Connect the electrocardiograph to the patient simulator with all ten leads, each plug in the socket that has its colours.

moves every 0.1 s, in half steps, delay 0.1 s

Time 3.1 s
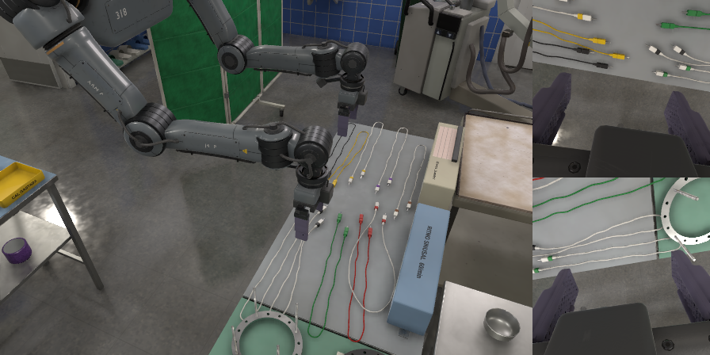C540 R520676419500600500458500409094e432623442 L557674517500600500458500409094e474629552

hold
B500501498
B499502492
B497504485
B495507477
B494510469
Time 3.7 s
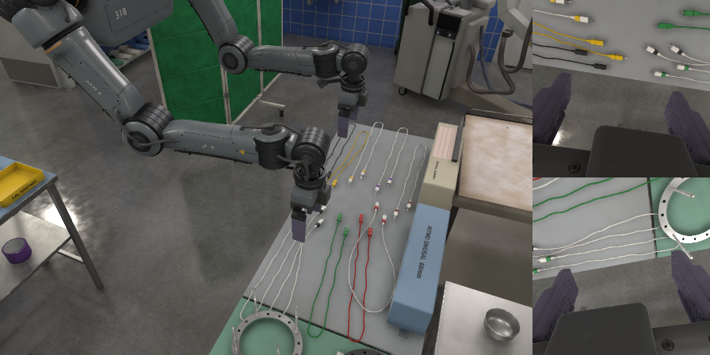C540 R517676416500600500455500411094e429623443 L557674513500600500455500411094e475629551

B493512462
B492513455
B491515449
B490517443
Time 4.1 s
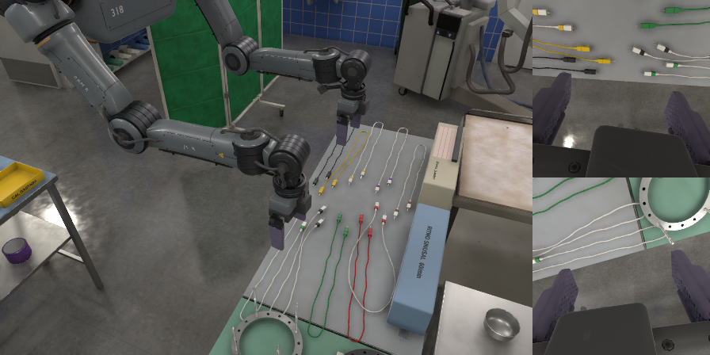C540 R503676409500600500444500417094e419623447 L555674501500600500444500417094e479629547

B489519438
B488521433
B487522429
B487523425
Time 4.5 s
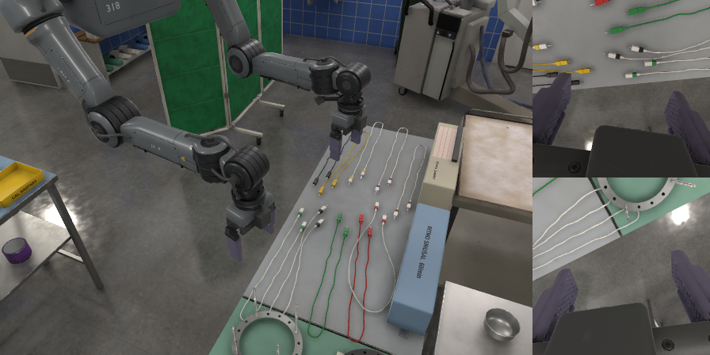C540 R480676402500600500429500430094e404623456 L549674481500600500429500430094e484629542

B486524422
B486525420
B486525419
B486525418
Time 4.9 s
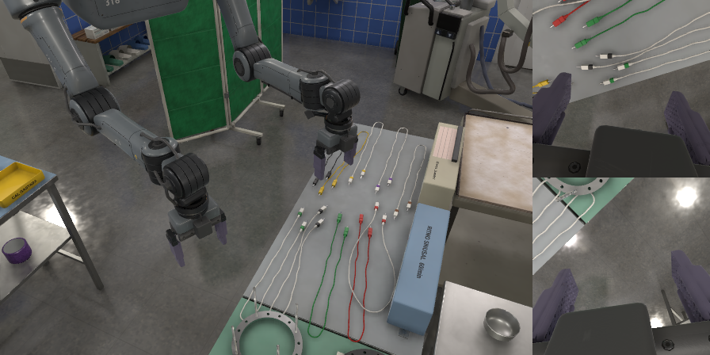C540 R454676399500600500416500446094e393623466 L538674462500600500416500446094e487629536

B486525418
B486525419
B486525421
B487524422
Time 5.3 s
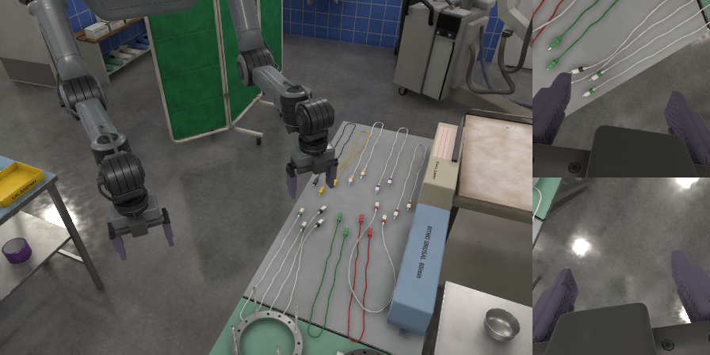C540 R420676404500600500404500472094e379623487 L518674441500600500404500472094e489629525

B487523425
B488522430
B488520434
B489519439
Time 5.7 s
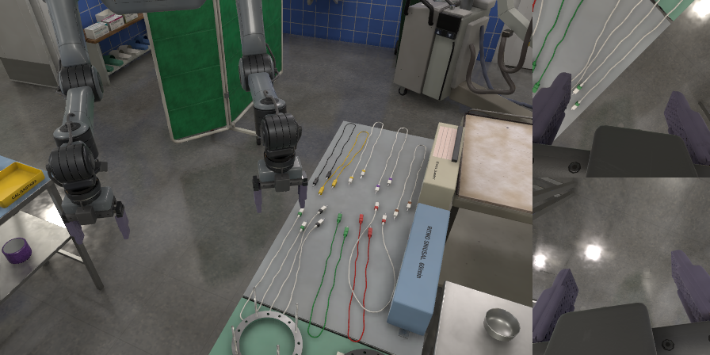C540 R395676414500600500400500494094e373623504 L498674428500600500400500494094e489629517

B490517444
B491515450
B492513456
B493511463
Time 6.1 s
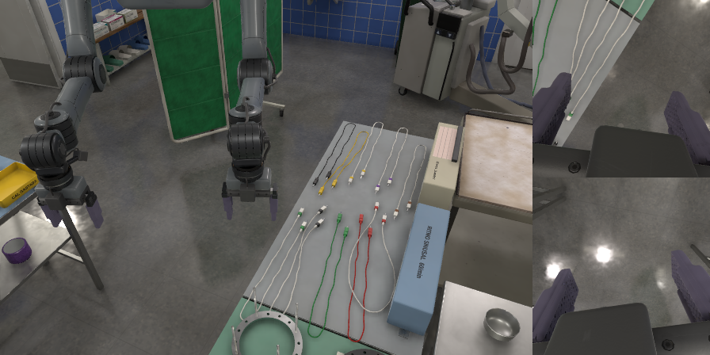C540 R377676425500600500401500511094e371623517 L482674422500600500401500511094e488629511

B495509471
B496507478
B497504485
B499502493
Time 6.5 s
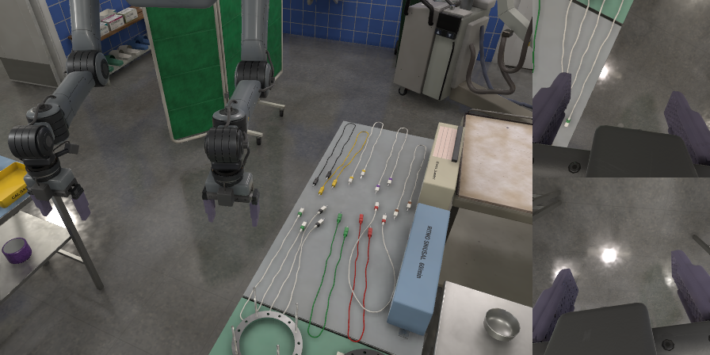C540 R370676432500600500402500519094e371623523 L474674420500600500402500519094e487629509

hold
hold
hold
hold
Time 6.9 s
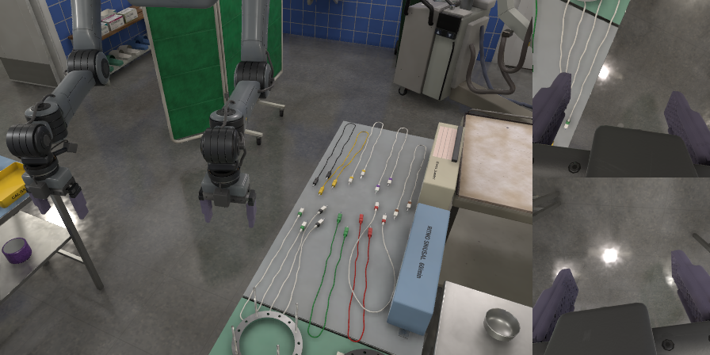C540 R369676432500600500402500520094e371623523 L473674420500600500402500520094e487629509

hold
L515506510500496500460
L534512523500490500460
L555522536497482500460
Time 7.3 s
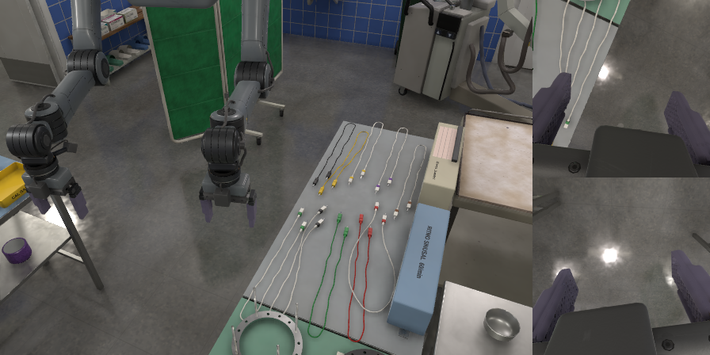C540 R369676432500600500402500520094e371623523 L475675421500600500402500517094e489630511

L569528547497476500500
L580532556497474500500
L586532556497474500460
L587534557497472500460
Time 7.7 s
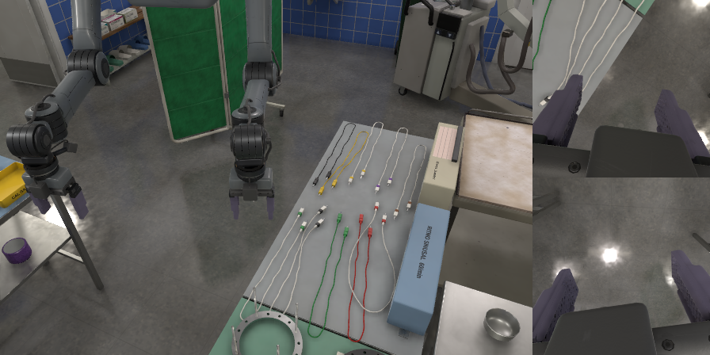C540 R369676432500600500402500520094e371623523 L491681432500600498400500499058e494635525

L586534556499472499467
L584534557499472499500
L586534556497472500500
L586534559496472499500
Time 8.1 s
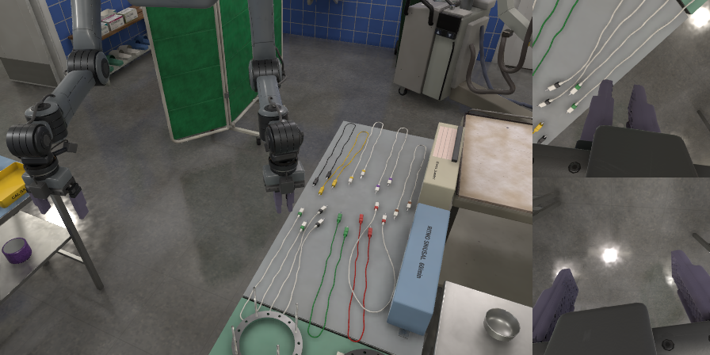C540 R369676432500600500402500520094e371623523 L510688444501600496402500478018e495637537

L586534559497472497500
L586534556499472499500
L586534556499474499500
L584534557497474497500
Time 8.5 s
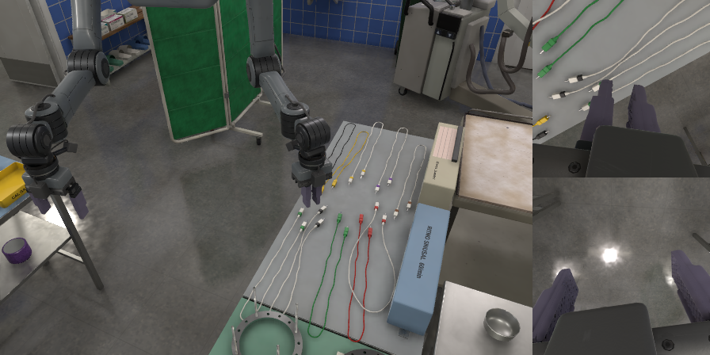C540 R369676432500600500402500520094e371623523 L529696457502600494409499458018e493638544

L584536557497472497500
L586536556499472499500
L586534556499472499500
L587534557497472497500
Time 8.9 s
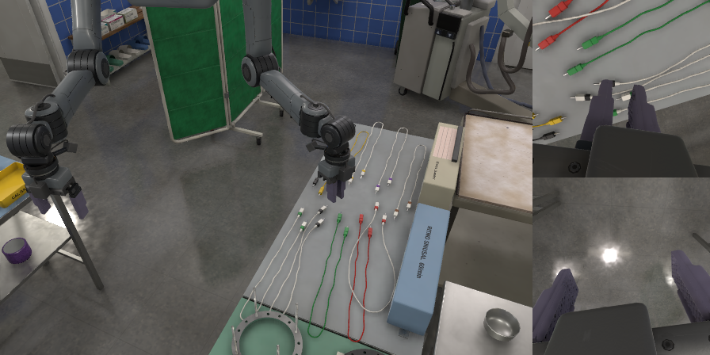C540 R369676432500600500402500520094e371623523 L548704470504600493420499440018e491638544

L586536559499472496500
L586536559499472496500
L587534554499472496500
L586534556499472496500
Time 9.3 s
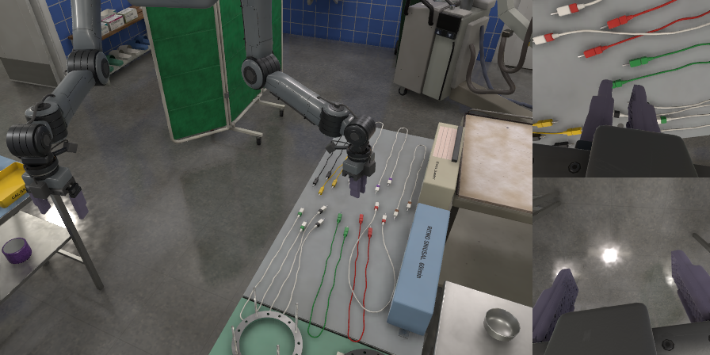C540 R369676432500600500402500520094e371623523 L567712483508599493435500424018e494638540

L586534556497472497500
L580534553499474499500
L572528547500478497500
L552520536500484497500
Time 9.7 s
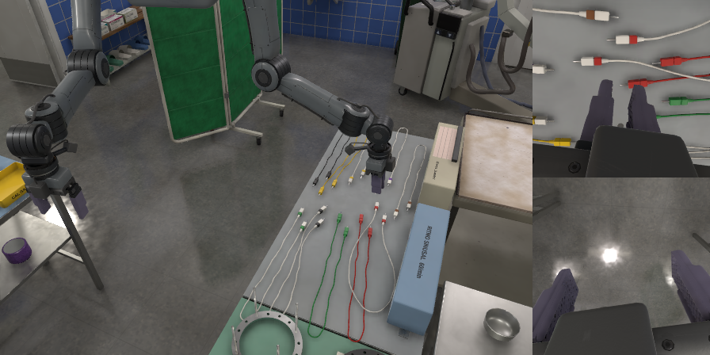C540 R369676432500600500402500520094e371623523 L586720494511599493452500412018e504636535

L534514523500490497500
L515506510
L503500503500498500500
hold
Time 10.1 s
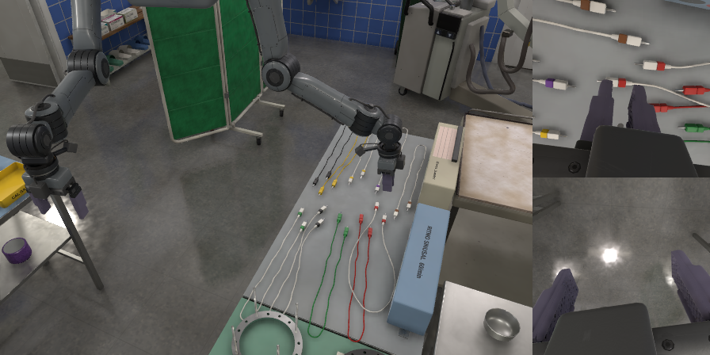C540 R369676432500600500402500520094e371623523 L592722499513599494457500410018e507636535

hold
L501500499
R500502500
R500506500e500506500 Le497506500
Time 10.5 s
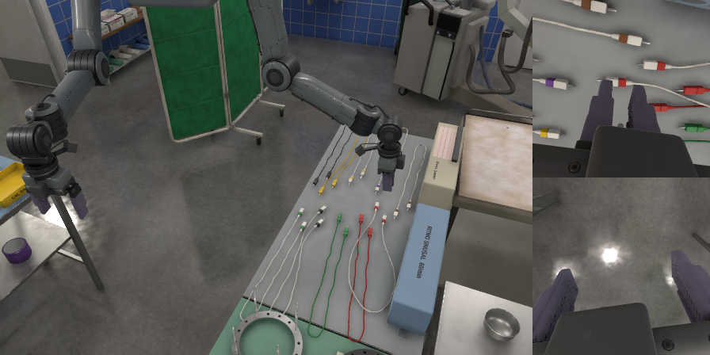C540 R369677432500600500402500520094e371623523 L592722499512599494458500409018e507636535

R500510500e500512500 Le493514501
R500514500e500516500 Le493518504
R500518500e500520500 Le493520504
R500524500e500524500 Le491524506
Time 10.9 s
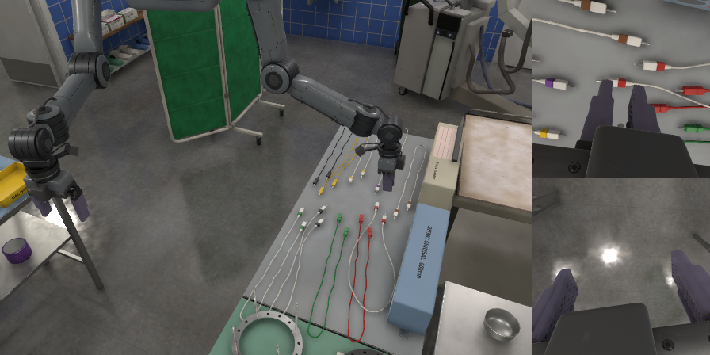C540 R369680432500600500402500520094e371627523 L592722499512599494458500409018e506640535

R500528500e500528500 L500498500e491530506
R500530500e500530500 Le491532506
R500532500e500532500 Le493534507
R500534500e500536500 Le494538508
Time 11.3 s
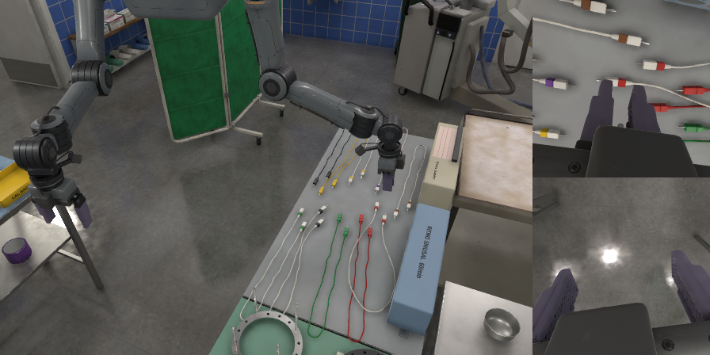C540 R369687432500600500402500520094e371633523 L592722498513599494458500409018e504646537

R500538500e500540500 Le494542508
R500540500e500542500 Le494544508
R500540500e500542500 Le496544507
R500542500e500542500 Le497542508
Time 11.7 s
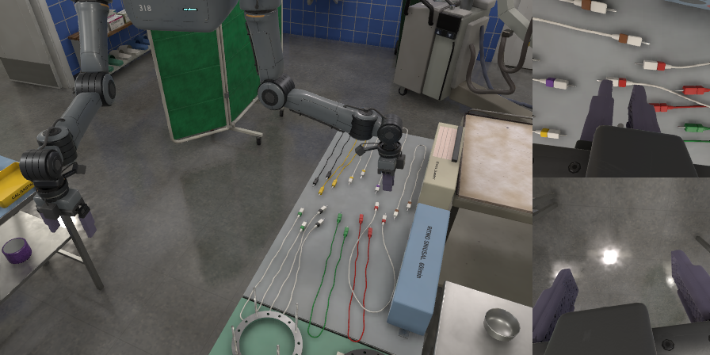C540 R369695432500600500402500519094e371642523 L592722499512599494458500409018e503656538

R500544500e500540500 Le500542508
R500544500e500540500 Le500542508
R500544500e500542500 Le501542507
R500542500e500542500 Le503542506
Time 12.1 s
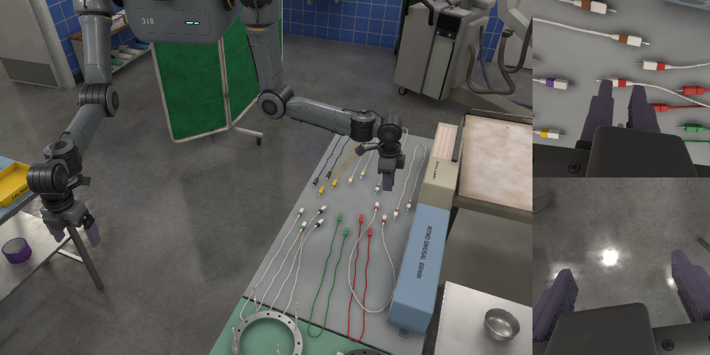C540 R369705432500600500402500520094e371651523 L592722499513599494458500409018e503665540

R500542500e500542500 Le504542507
R500540500e500542500 L500500500e504542507
R500538500e500542500 Le506540506
R500536500e500540500 Le508540506
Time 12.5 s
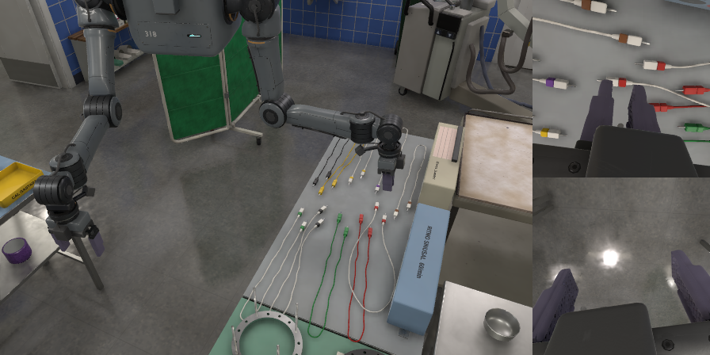C540 R369714432500600500402500520094e371661523 L592722499513599494458500409018e504674542

R500534500e500538500 Le508538506
R500530500e500532500 Le507532504
R500528500e500528500 L500502500e506526503
R500524500e500524500 Le506522503
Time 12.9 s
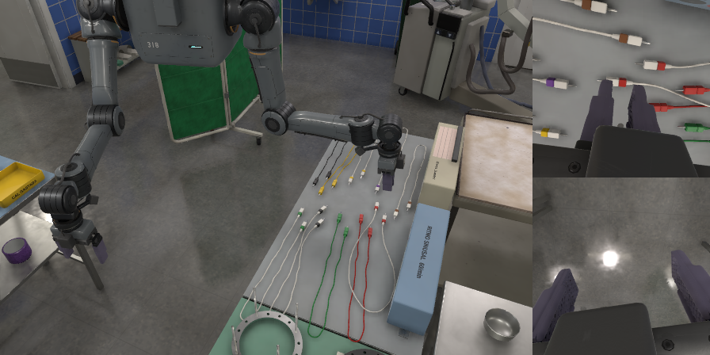C540 R369720432500600500402500519094e371667523 L592722499512599494458500409018e505680543

R500520500e500520500 Le504518501
R500516500e500516500 Le504514501
R500512500e500512500
R500508500 L500502500
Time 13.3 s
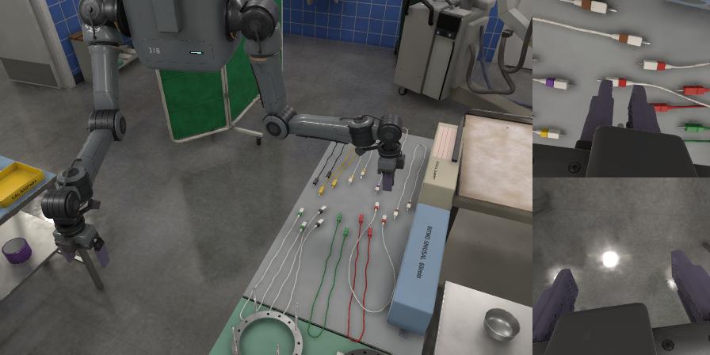C540 R369725432500600500402500520094e371671523 L592722499512599494458500409018e507685543

hold
hold
L499502499500498500500
L499502496499490499500
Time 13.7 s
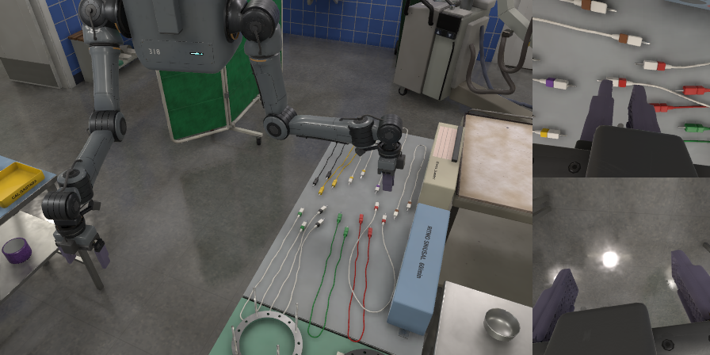C540 R369725432500600500402500520094e371672523 L592722499512599494458500409018e507685543

L499504493499480499500
L497506491500472497500
L497506489500466497500
L497506489500464497500
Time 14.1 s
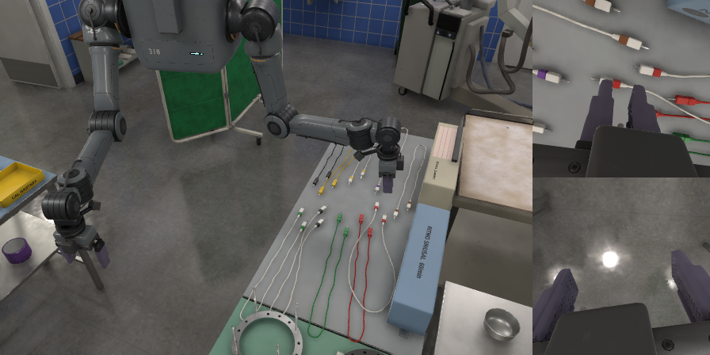C540 R369725432500600500402500520094e371672523 L591723497515599497477500403018e509685546

L499506487500464497500
L499504487499466496500
L497506489499466496500
L496506490500464497500
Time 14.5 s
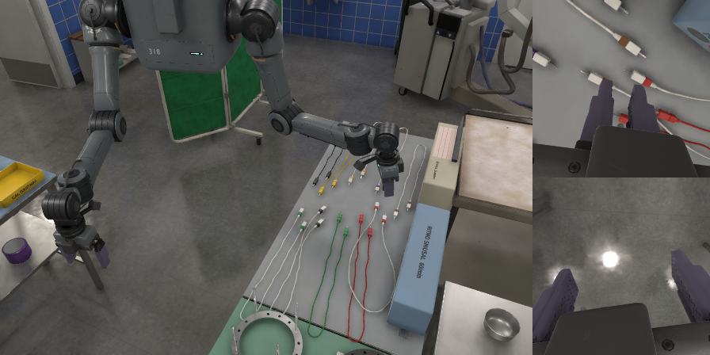C540 R369725432500600500402500520094e371672523 L591724494518598501504500400018e513684549

L497506489500464497500
L499506487500466497500
L497506489501466499500
L497504489501464499500
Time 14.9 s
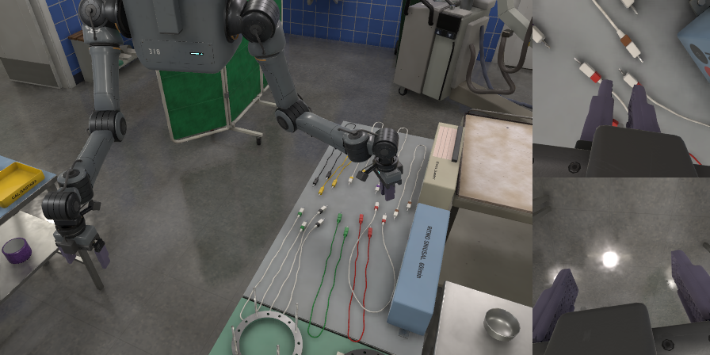C540 R369725432500600500402500520094e371672523 L590726492519598506528500404018e517683550

L497504489500464497500
L497506489500466497500
L497506489501466499500
L499504487501466499500
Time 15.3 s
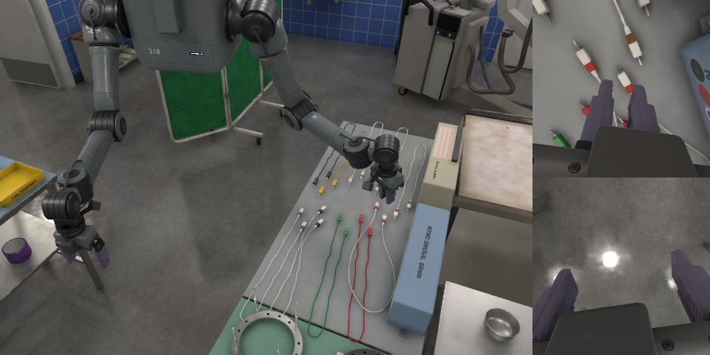C540 R369725432500600500402500520094e371672523 L590727489519597513555500417018e525680549

L499504487500466497500
L496506487503464497500
L494506489503464497500
L499504487501466499500
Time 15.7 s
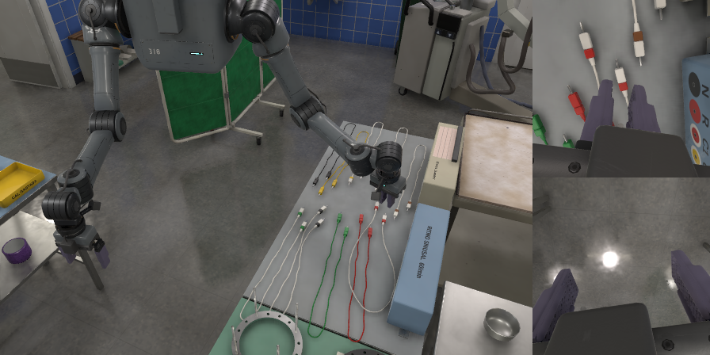C540 R369725432500600500402500520094e371672523 L589728486517597519576500435018e530678545

L497506489501466499500
L497506489501466499500
L497504489503466500500
L499504490503472500500
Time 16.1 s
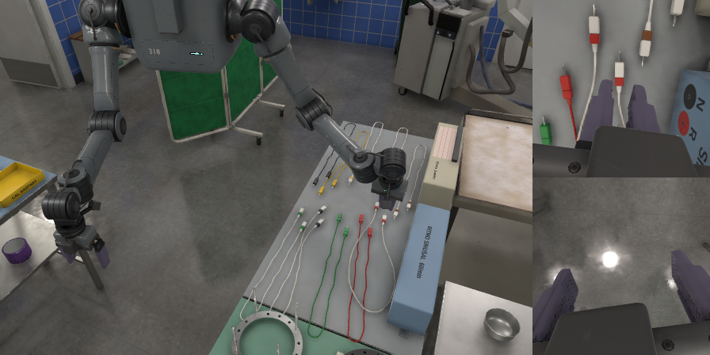C540 R369725432500600500402500520094e371672523 L588729484512596523589500454018e533676541

L499504493501480499500
L497502497500488500500
hold
hold
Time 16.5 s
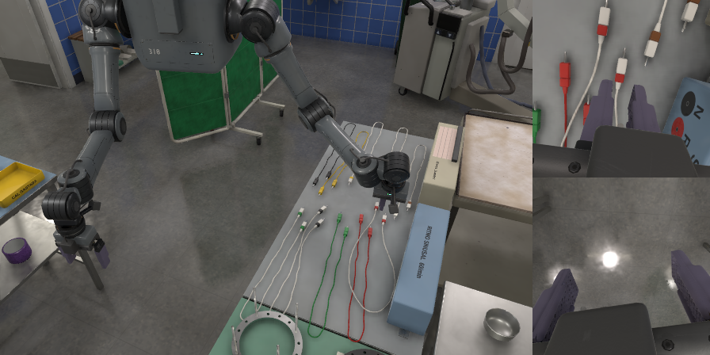C540 R369725432500600500402500520094e371672523 L588729483509596526594500467018e535675537

hold
L501518501496502501500
L501536504490502504500
L501556507484502507500
L503564509483502506500
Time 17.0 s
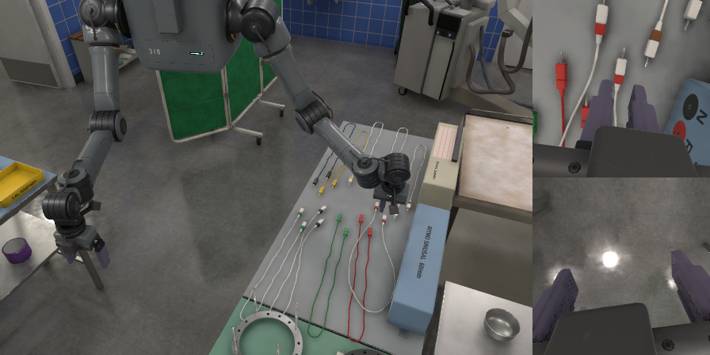C540 R369725432500600500402500520094e371672523 L589735483507598521594500466018e527678534

L500556508489500503500
L500540506
L503520503
L503506500
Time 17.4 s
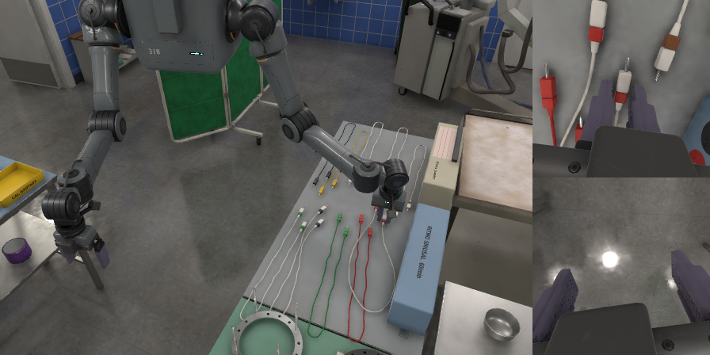C540 R369725432500600500402500520094e371672523 L589746485505599514594500465018e520680530

hold
L500500500500500500481
hold
hold
hold
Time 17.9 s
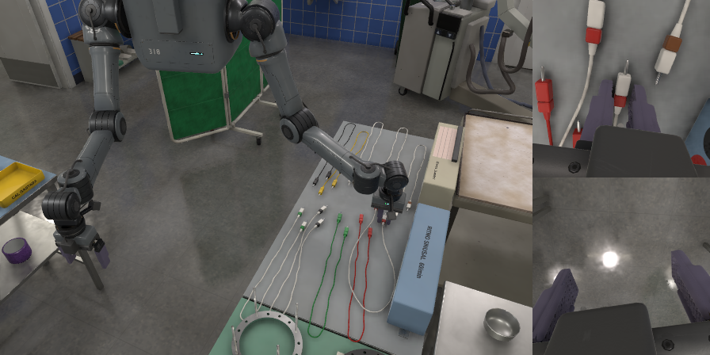C540 R369725432500600500402500520094e371672523 L589746485505599514594500465017e520680530

hold
hold
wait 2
L500482500500506500500
L501462501500512500500
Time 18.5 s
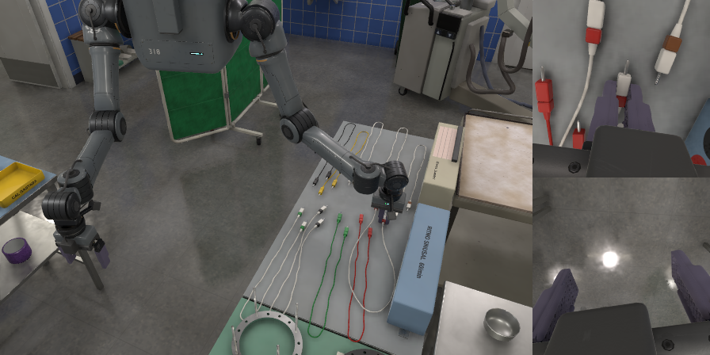C540 R369725432500600500402500520094e371672523 L589746485505599514594500465011e521680531

L504446507500520500500
L507440513499528501500
L514450526499534501500
L524468538500536500500
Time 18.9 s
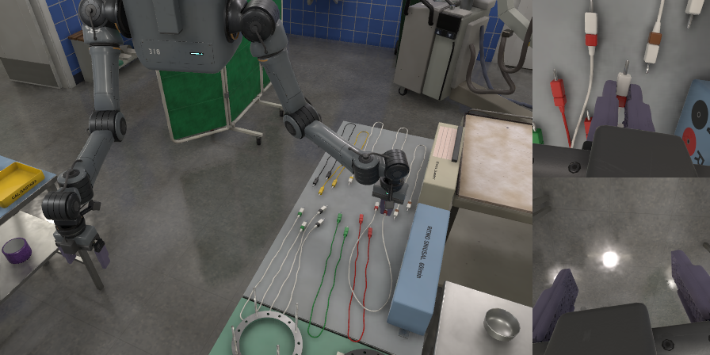C540 R369725432500600500402500520094e371672523 L590734487507599512586500449011e524680540

L528486548501536501500
L531496551501536501500
L532500553500534500500
L531502554500534500500
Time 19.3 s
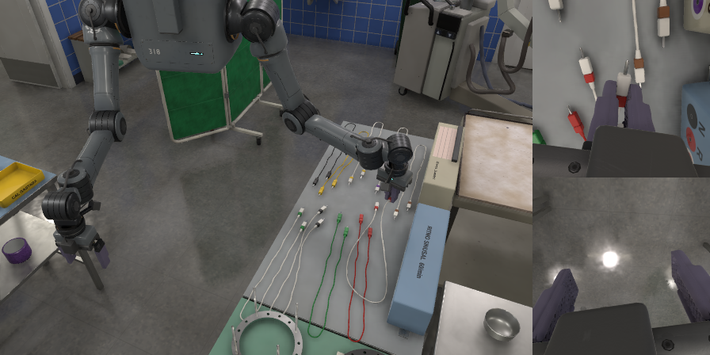C540 R369725432500600500402500520094e371672523 L596731496509599510571500430011e523681544

L531500554501536499500
L532500553501536499500
L532500553500536500500
L532500553500536500500
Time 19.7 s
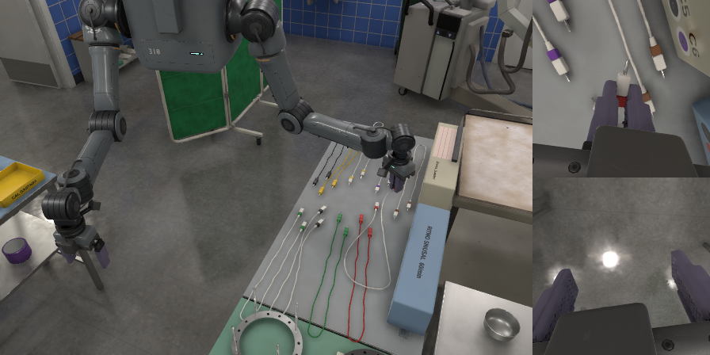C540 R369725432500600500402500520094e371672523 L603731509512599507546501411011e518683546

L531500554500536500500
L532500555500536500500
L533500554500534500500
L532498553501534499500
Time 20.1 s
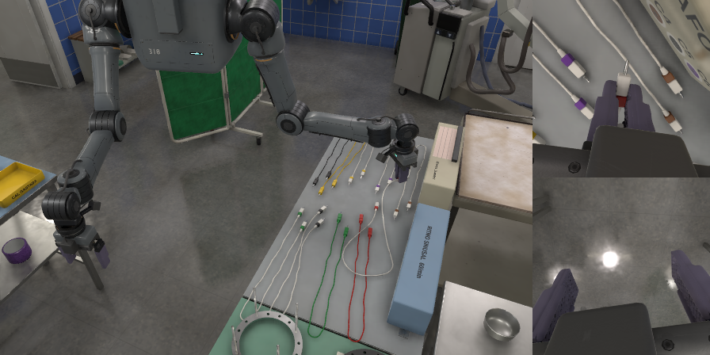C540 R369725432500600500402500520094e371672523 L610731521513599503520500402011e518683545

L532498553501536499500
L532500553500536500500
L532500553500536500500
L532500553500536500500
